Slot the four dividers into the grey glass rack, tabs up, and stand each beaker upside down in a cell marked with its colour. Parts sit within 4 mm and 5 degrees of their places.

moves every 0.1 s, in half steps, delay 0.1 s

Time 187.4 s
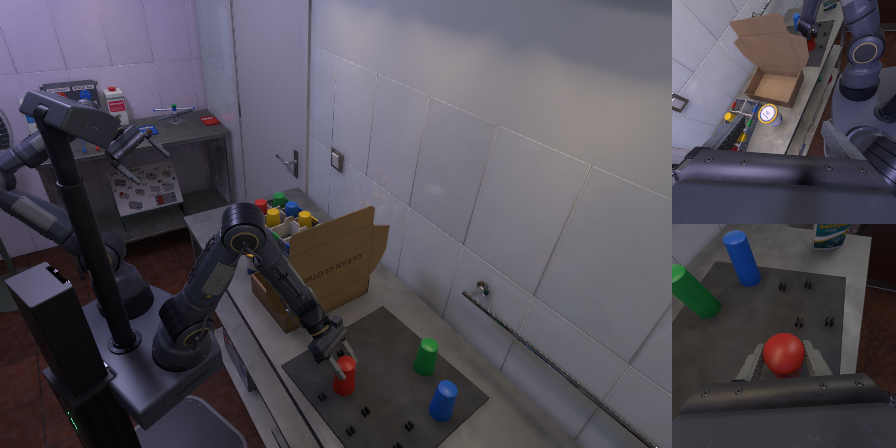C534 R524748433559571461445500417053e457637441 L372655536574566484449540424110e274653503

R500486500
R498470499
R498442499
R499416504
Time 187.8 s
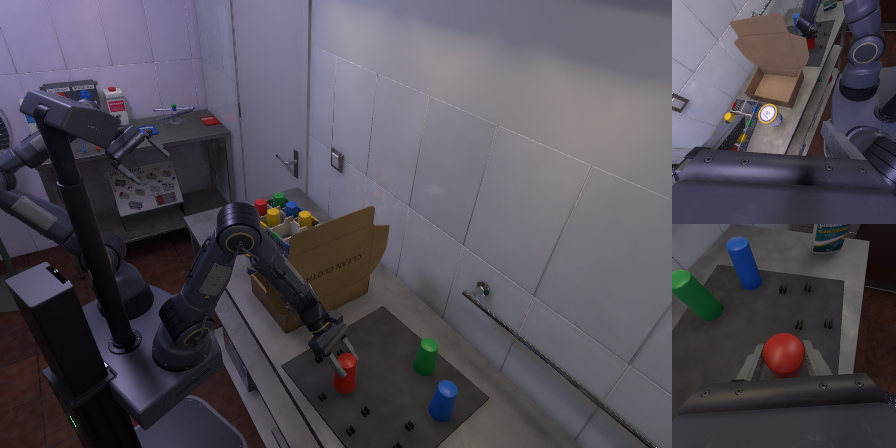C534 R524744433559571461445500417053e455636439 L372655536574566484449540424110e274653503

R499396512500498500500
R496390522500496500500
R496390530500490500500
R498388537500484500500
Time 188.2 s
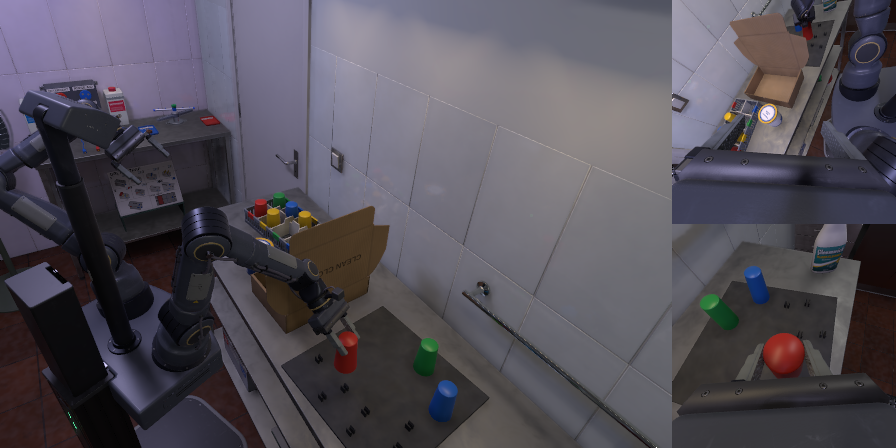C534 R524723436560571462446500416053e441632426 L372655535574566484449540424110e274653503

R499390543500478500500
R498392547500476500500
R497394551500476500500
R496396553499474498500
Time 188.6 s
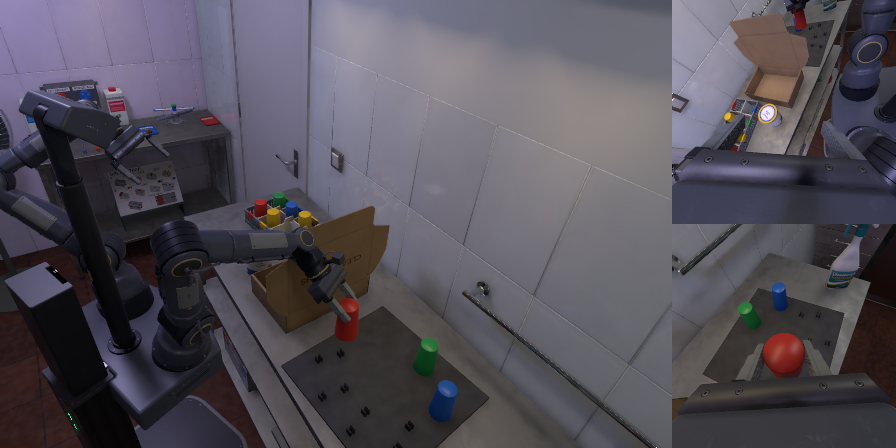C534 R523701445564571472460500408053e431632414 L372655535574566484449540424110e274653503

R495400557499472498500
R496400561500470500500
R495402565500470500500
R494404567500470500500
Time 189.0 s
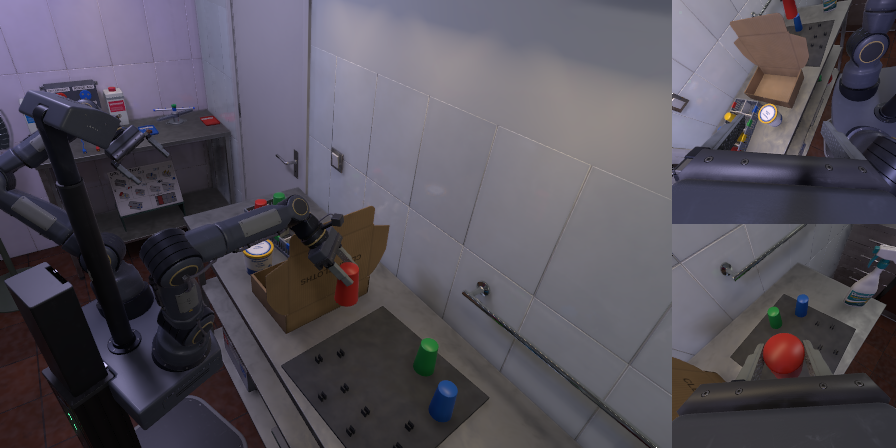C534 R522680457569571485479500402053e429634409 L372655535574566484449540424110e274653503

R493408573500470500500
R491408578500468500500
R490416582501468498500
R491422589501468498500
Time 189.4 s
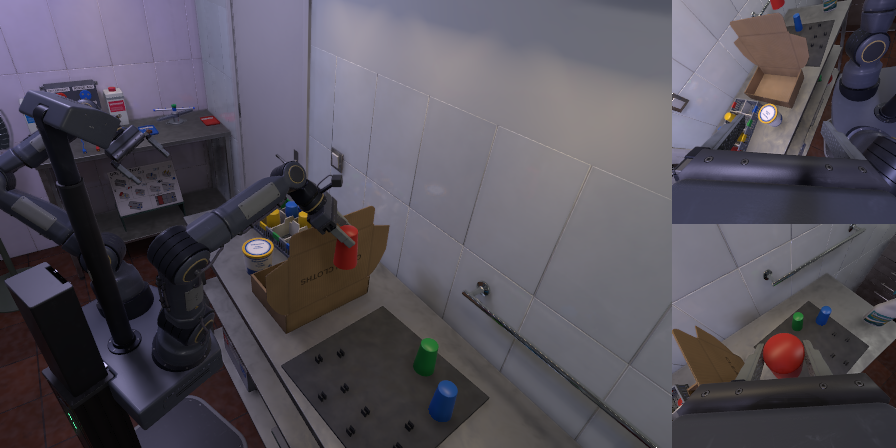C534 R520663471570571499499500400053e432633411 L372655535574566484449540424110e274653503

R489430594500470500500
R487436602500470500500
R484450605500470500500
R483462609502470499500
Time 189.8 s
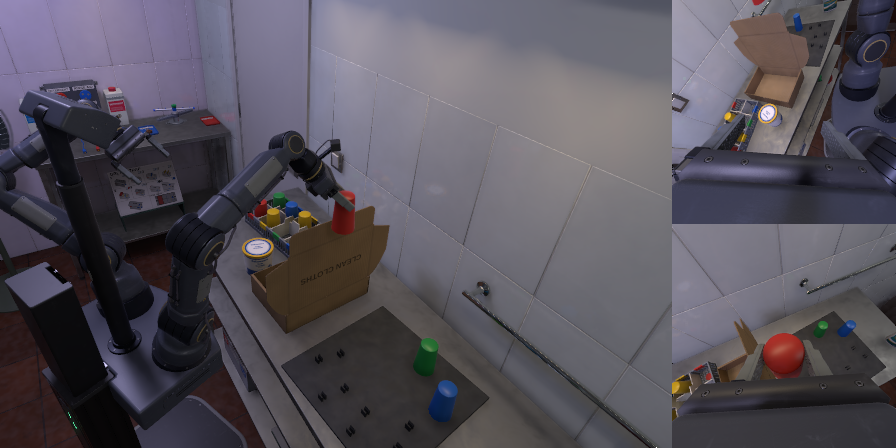C534 R518648490569571514521499402053e437632420 L372655536574566484449540424110e274653503

R484476614502472499500
R483490616501474498500
R482506613500476500500
R481516615500476500500
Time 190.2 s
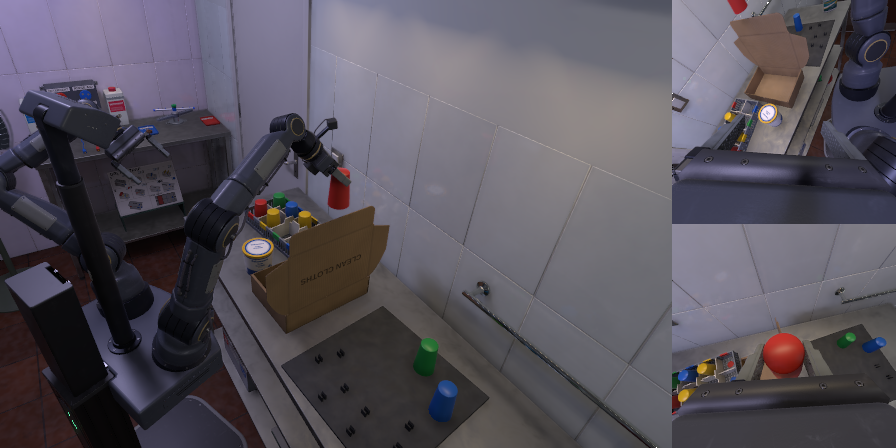C534 R514643517564571529542499409053e442631434 L372655536574566484449540424110e274653503

R480528613502476501500
R481538609502478499500
R482544603502480499500
R482550599500480500500
